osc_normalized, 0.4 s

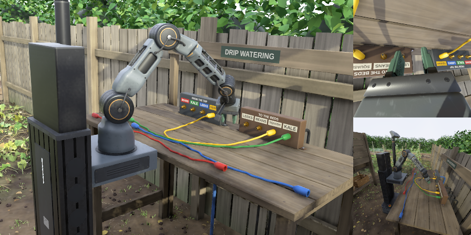R 577 -117 100, 45 23 -86, -45 89 0, 41. Base. Camera -594 -1067 484, 65 72 -25, 75 -66 4

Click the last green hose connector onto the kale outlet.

[-0.248, 0.570, -0.011, -0.017, 0.028, 0.311, 0.13, 0.000, 0.000, 0.000]
